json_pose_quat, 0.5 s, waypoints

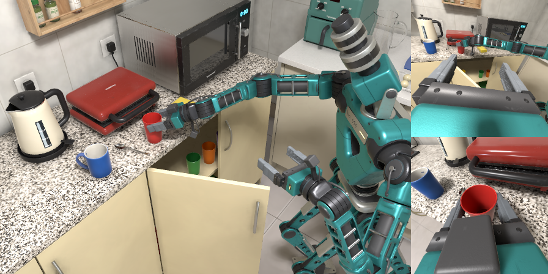R 750 -235 504, 89 -24 -38, -26 -97 0, 70. L 400 156 644, 43 -90 -7, -90 -43 -7, 94. Camera 666 895 1370, -7 -76 -65, -99 11 -2
{"right": {"position": [0.750, -0.235, 0.504], "rotation": [0.075, 0.823, -0.109, 0.553], "gripper": 0.070}, "left": {"position": [0.400, 0.156, 0.644], "rotation": [0.342, 0.605, -0.411, 0.590], "gripper": 0.094}}

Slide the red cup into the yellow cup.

{"right": {"position": [0.721, -0.227, 0.530], "rotation": [0.063, 0.824, -0.102, 0.554], "gripper": 0.064}}
